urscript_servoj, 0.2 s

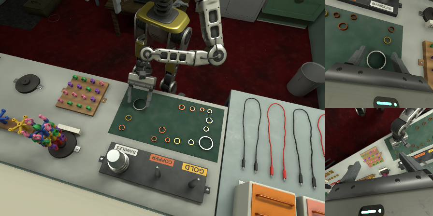R joints 128 4 -96 73 -53 98 -111, 402 35 401, 0 0 -100, 0 100 0, 110. L joints 28 36 -54 113 1 -84 -109, 489 187 45, 69 18 -71, 26 -97 0, 73. Torso joints 466. Base. Camera 799 484 759, -42 -24 -88, -51 86 1
servoj([2.2311, 0.0760, -1.6824, 1.2767, -0.9227, 1.7088, -1.9328]) # right
rq_move(0) # right
servoj([0.4915, 0.6200, -0.9341, 1.9704, 0.0203, -1.4663, -1.9045]) # left
rq_move(86) # left
set_torso([0.466])
set_base([0.000, 0.000, 0.0000])

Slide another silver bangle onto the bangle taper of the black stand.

servoj([0.4638, 0.6187, -0.9527, 1.9802, -0.0118, -1.4661, -1.8806]) # left
set_base([0.000, 0.000, -0.0001])
